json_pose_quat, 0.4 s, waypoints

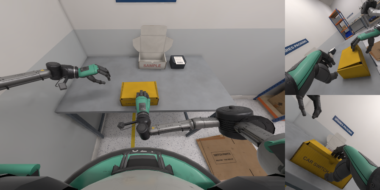R 413 16 926, 67 2 -75, 75 3 67, 67, tips 15 6 125, 21 88 126, 4 88 125, -12 89 122, -28 90 109. L 489 215 1024, 19 -47 -86, -34 79 -51, 23, tips 15 -28 124, 21 -66 125, 4 -66 125, -13 -66 121, -28 -69 109. Base. Head 0 52. Camera 86 0 1417, 60 0 -80, 0 -100 0
{"right": {"position": [0.413, 0.016, 0.926], "rotation": [0.249, 0.649, 0.672, 0.254], "gripper": 0.067, "thumb": [0.015, 0.006, 0.125], "index": [0.021, 0.088, 0.126], "middle": [0.004, 0.088, 0.125], "ring": [-0.012, 0.089, 0.122], "little": [-0.028, 0.090, 0.109]}, "left": {"position": [0.489, 0.215, 1.024], "rotation": [0.051, -0.191, 0.946, -0.257], "gripper": 0.023, "thumb": [0.015, -0.028, 0.124], "index": [0.021, -0.066, 0.125], "middle": [0.004, -0.066, 0.125], "ring": [-0.013, -0.066, 0.121], "little": [-0.028, -0.069, 0.109]}, "base": [0.000, 0.000, 0.000], "head": [-0.001, 0.899]}

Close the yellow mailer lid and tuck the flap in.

{"right": {"position": [0.411, 0.017, 0.914], "rotation": [0.250, 0.645, 0.675, 0.256], "gripper": 0.065, "index": [0.021, 0.086, 0.125], "middle": [0.004, 0.088, 0.126], "little": [-0.028, 0.091, 0.109]}, "left": {"position": [0.489, 0.214, 1.023], "rotation": [0.051, -0.190, 0.946, -0.259], "thumb": [0.015, -0.027, 0.124], "index": [0.022, -0.067, 0.125], "middle": [0.005, -0.066, 0.125], "little": [-0.028, -0.068, 0.109]}, "head": [-0.002, 0.899]}
